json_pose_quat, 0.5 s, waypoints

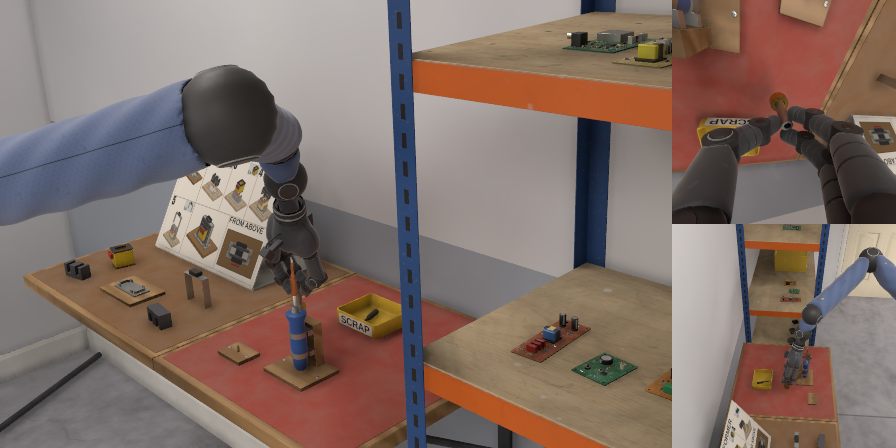R 771 -148 110, 19 33 -92, -35 90 25, 2, tips 0 -15 176, 15 14 179, -15 5 176. Base. Camera 91 -1566 800, 45 83 -34, 86 -50 -7
{"arm": {"position": [0.771, -0.148, 0.110], "rotation": [0.124, -0.159, 0.968, 0.149], "gripper": 0.002, "thumb": [0.000, -0.015, 0.176], "index": [0.015, 0.014, 0.179], "middle": [-0.015, 0.005, 0.176]}, "base": [0.000, 0.000, 0.000]}

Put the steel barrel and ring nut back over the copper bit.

{"arm": {"position": [0.727, -0.232, 0.263], "rotation": [0.149, 0.026, 0.981, 0.121], "gripper": 0.000, "thumb": [0.000, -0.008, 0.174], "index": [0.015, 0.004, 0.175]}}
